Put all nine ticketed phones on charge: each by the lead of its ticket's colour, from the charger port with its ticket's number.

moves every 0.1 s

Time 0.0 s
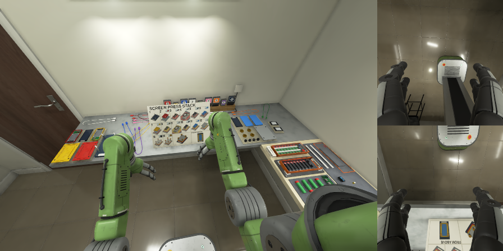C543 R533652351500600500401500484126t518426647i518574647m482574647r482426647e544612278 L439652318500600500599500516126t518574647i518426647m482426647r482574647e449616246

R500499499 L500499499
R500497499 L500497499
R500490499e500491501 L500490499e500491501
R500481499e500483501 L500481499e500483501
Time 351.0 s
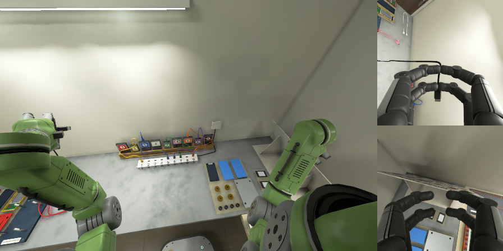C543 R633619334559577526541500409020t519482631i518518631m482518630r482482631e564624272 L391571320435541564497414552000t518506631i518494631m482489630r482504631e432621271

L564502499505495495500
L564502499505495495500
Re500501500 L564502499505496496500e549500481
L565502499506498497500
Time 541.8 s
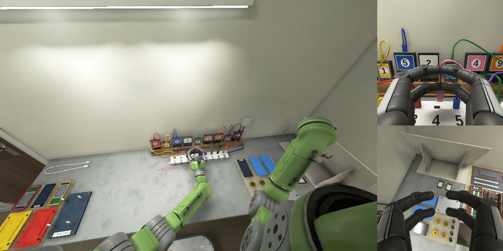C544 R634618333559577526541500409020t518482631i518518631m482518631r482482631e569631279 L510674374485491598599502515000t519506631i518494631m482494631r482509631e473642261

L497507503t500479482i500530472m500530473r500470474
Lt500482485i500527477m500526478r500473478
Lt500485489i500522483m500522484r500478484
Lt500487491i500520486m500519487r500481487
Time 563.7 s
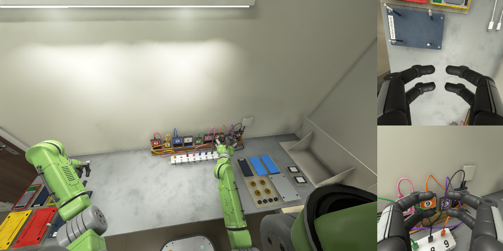C543 R562651379531519593595494469021t518482630i518518630m482518630r482482630e549649243 L368662318497600501478499598018t518517631i518483630m482484631r482517630e421624264

R558484487483525504500e498499523 L510515510499498495500
R557479481484525505500e499498526 L506507504
R555475476485524507500e500496531 L503501499500499499500
R553473473485523509500e502494535 L501498498
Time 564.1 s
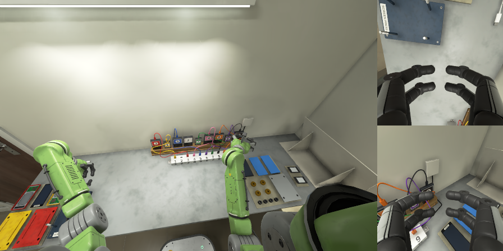C543 R586644370556540572581491442020t518482630i518518630m482518630r482482630e548648252 L370665319500600500476500597018t518517631i518483630m482484631r482517630e421625266

R552473471486522510500e505492540
R550473469487521511500
R547474466489520513500
R545474461491518514500
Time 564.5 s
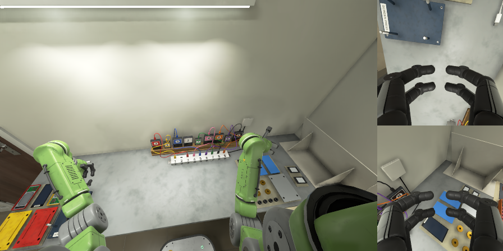C543 R606634356565560547563492423020t518482630i518518630m482518630r482482630e551645266 L370665319500600500476500597018t518517631i518483630m482484631r482517630e420625265

R544474458494517513500
R545474458496516513500
R545474461498515513500
R542477468499512510500
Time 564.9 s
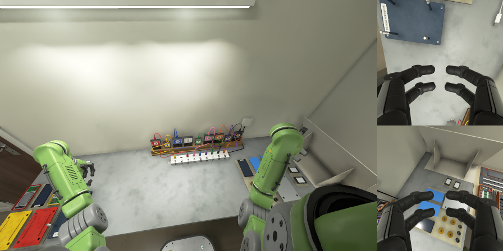C543 R623624340561573530546498411020t518482630i518518630m482518630r482482630e560637275 L370665319500600500476500597018t518517631i518483630m482484631r482517630e420625266

R536481476499509507500
R527485484499505504500
R519490489
R510494494
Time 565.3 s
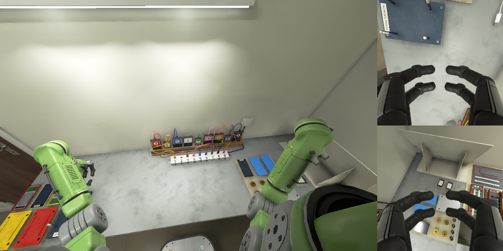C543 R633619333559577526541500409020t518482630i518518630m482518630r482482630e568631278 L370665319500600500476500597018t518517631i518483630m482484631r482517630e420625266

R504497497
hold
hold
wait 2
L499500499
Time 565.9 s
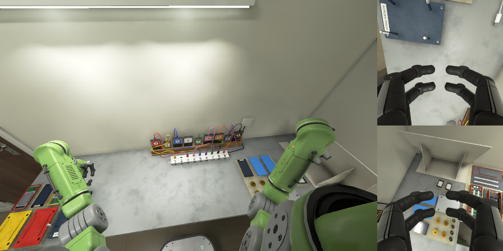C543 R634619333559577526541499409020t518482630i518518630m482518630r482482630e569631278 L370665319500600500476500597018t518517631i518483630m482484631r482517630e420625266

R499500499
L499500499
hold
hold
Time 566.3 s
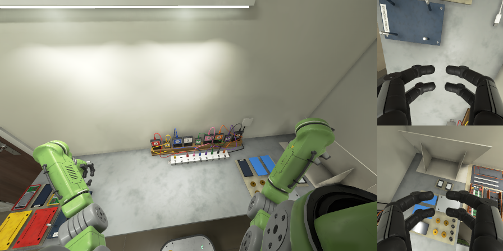C543 R634619334559576526541499409020t518482630i518518630m482518630r482482630e568631278 L369665319500600500476500597018t518517631i518483630m482484631r482517630e420625266

hold
B502503500
B506512500
B512524500
B519536501
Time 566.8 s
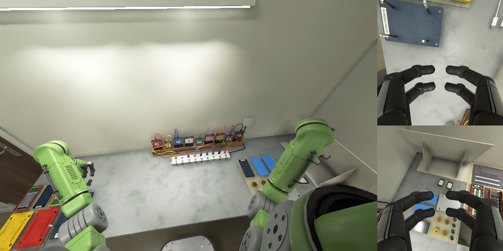C543 R633620334558577526541500409020t518482630i518518630m482518630r482482630e564631279 L368664320500600500476500597018t518517631i518483630m482484631r482517630e416625267

B524546501
B528554501
B530557500
B530557500
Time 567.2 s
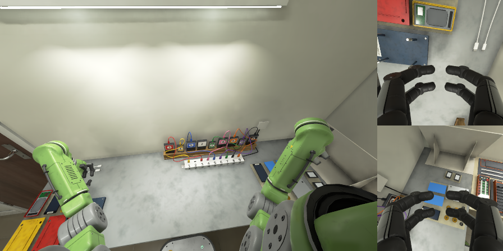C543 R633619334559576526541499409020t518482630i518518630m482518630r482482630e568631278 L369666319500600500476500597018t518517631i518483630m482484631r482517630e420625266

B528553501
B525547501
B520538501
B514527500
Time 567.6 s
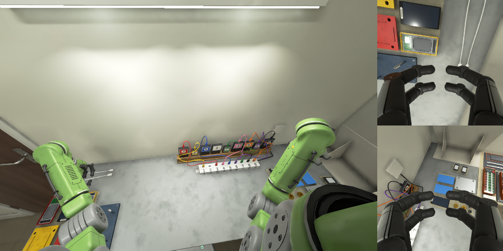C544 R634619333559576526541499409020t518482630i518518630m482518630r482482630e570631277 L370666319501600500476500597018t518517631i518483630m482484631r482517630e422625265

B507514500
hold
hold
hold
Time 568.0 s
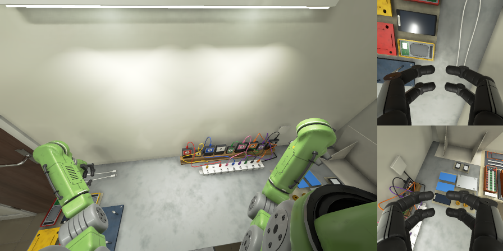C543 R634619333559576526541499409020t518482630i518518630m482518630r482482630e570631277 L370665319500600500476500597018t518517631i518483630m482484631r482517630e421625265

hold
hold
hold
hold
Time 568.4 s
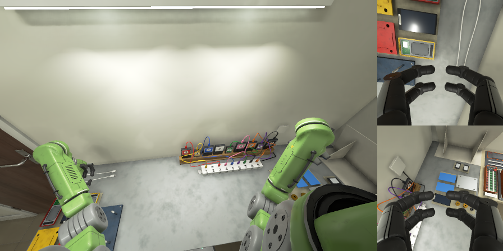C543 R633619334559577526541499409020t518482630i518518630m482518630r482482630e568631278 L369665319500600500476500597018t518517631i518483630m482484631r482517630e420625266

hold
hold
hold
L501505506
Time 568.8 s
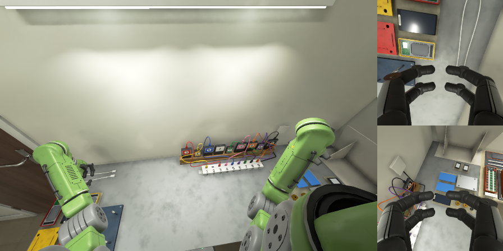C543 R633619333559576526541499409020t518482630i518518630m482518630r482482630e568631278 L369665319500600500476500597018t518517631i518483630m482484631r482517630e420625266

L500514514
L498524524
L498530530500501500500
L499530530
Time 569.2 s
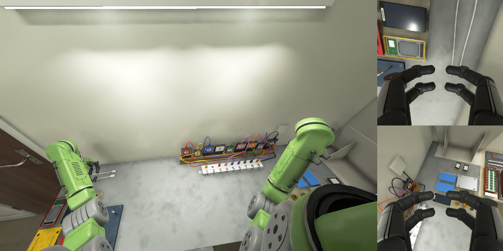C543 R633619334559577526541499409020t518482630i518518630m482518630r482482630e568631278 L369674328501600499477501597018t518517631i518483630m482484631r482517630e418627271

L500527526501500501500
L500520520
L500513513
L500506506
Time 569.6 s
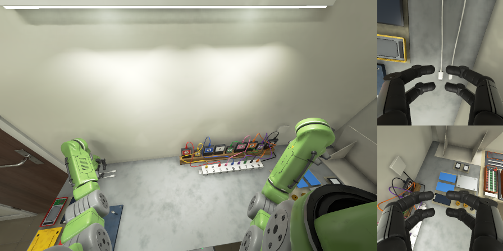C543 R634619333559577526541499409020t518482630i518518630m482518630r482482630e568631277 L369683337500600499477501597018t518517631i518483630m482484631r482517630e416626277

hold
hold
hold
L502506500501501500500
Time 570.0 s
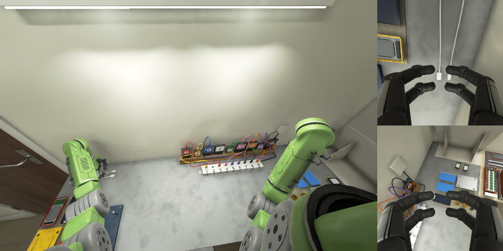C543 R634619333559576526541499409020t518482630i518518630m482518630r482482630e568631278 L369684338500600500477500597018t518517631i518483630m482484631r482517630e416626277

L503514500501502500500
L504521499500503500500
L504522499500503500500
L503520499500503500500
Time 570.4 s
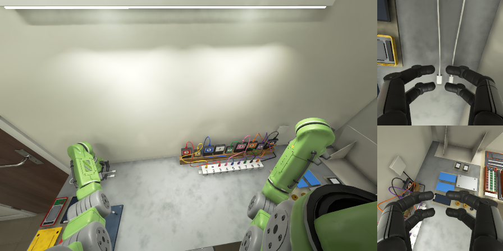C543 R634619333559577526541499409020t518482630i518518630m482518630r482482630e568631278 L370691338500600500480500598018t518517631i518483630m482484631r482517630e417627277

L502516499
L501515499
L500514499501501500500
L500512499
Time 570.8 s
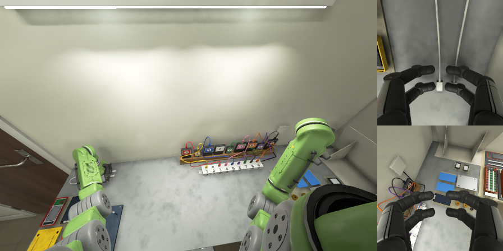C543 R634619333559577526541499409020t518482630i518518630m482518630r482482630e568631278 L370698338500600500482500598018t518517631i518483630m482484631r482517630e417628277

L500509498
L501506499
L501505499r500500501
hold
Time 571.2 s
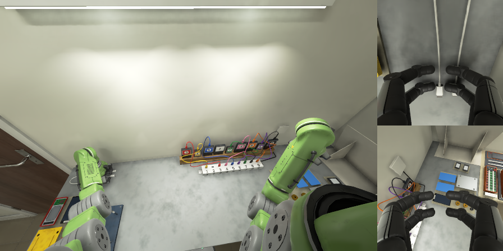C543 R633619333559577526541499409020t518482630i518518630m482518630r482482630e568631278 L370701338500600501483499598018t518517631i518483630m482484631r482516629e417628277

hold
Lt500498500i500503500m500503500r500499501
Lt500495500i500505500m500505500r500496501
hold
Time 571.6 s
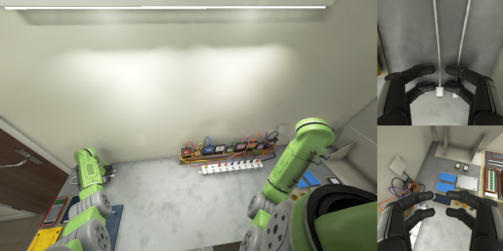C543 R633619334559577526541499409020t518482630i518518630m482518630r482482630e568631278 L370701338500600501483499598013t518515631i518485630m482486631r482515630e417628277

L501502498t500496500i500505500m500500501r500501501
Lt500497500i500505500m500499500
Lt500497500i500505500
Lt500497500i500505500
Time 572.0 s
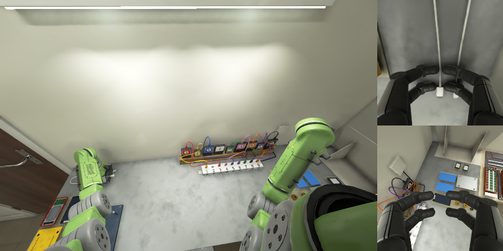C543 R633619334559577526541499409020t518482630i518518630m482518630r482482630e568631278 L370701338500600501483499598004t518510631i518490630m482486631r482515630e417628277

Lt500496500i500505500
Li500505500
Lt500496500i500505500
Lt500501500i500501500
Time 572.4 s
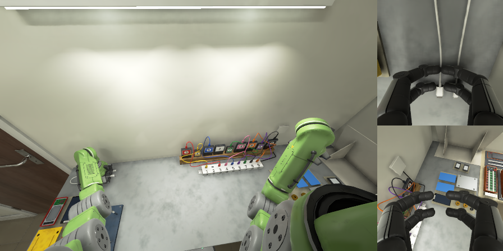C543 R633619334559577526541499409020t518482630i518518630m482518630r482482630e568631278 L370701338500600501483499599000t518508631i518494631m482485631r482515631e417629277

Lt500491493i500515490m500515492r500485492
Lt500482485i500527477m500528480r500472480
Lt500476478i500533465m500534470r500466470
Li500533466
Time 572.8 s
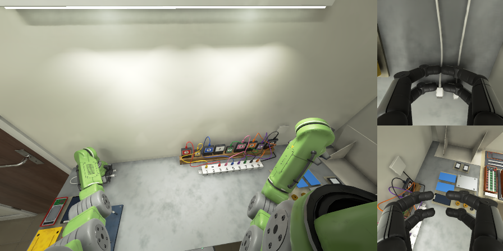C543 R633619334559577526541499409020t518482630i518518630m482518630r482482630e568631278 L370701338500600501483499598000t518507630i518495630m482487630r482513629e417629277

hold
Lt500477479
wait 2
Lt500479481i500531470m500532473r500469474
Lt500490491i500517486m500520487r500480487
Lt500504499i500497498m500503498r500497499
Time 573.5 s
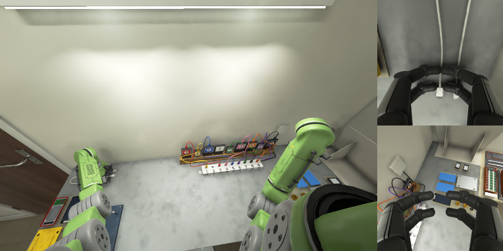C543 R633619334559577526541499409020t518482630i518518630m482518630r482482630e568631278 L370701338500600501483499598000t518507630i518495630m482487630r482513629e417629277

Lt500510500i500489500m500496501r500504501
Lt500510501i500487501m500495501
Lm500495501r500505501
Lt500503501i500495501
